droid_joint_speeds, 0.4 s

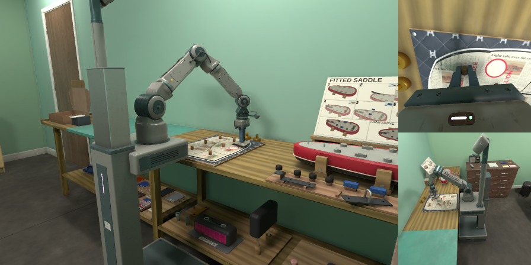R joints 0 48 -27 99 31 41 37, 561 -178 46, 0 0 -100, -98 -18 0, 15. Torso joints 555. Base. Camera -701 -966 421, 73 65 -22, 66 -75 -3

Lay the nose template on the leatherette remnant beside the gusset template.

[0.01, 0.04, 0.02, 0.00, 0.03, -0.04, 0.00, 1.00, 0.000, 0.000, 0.000, 0.000]
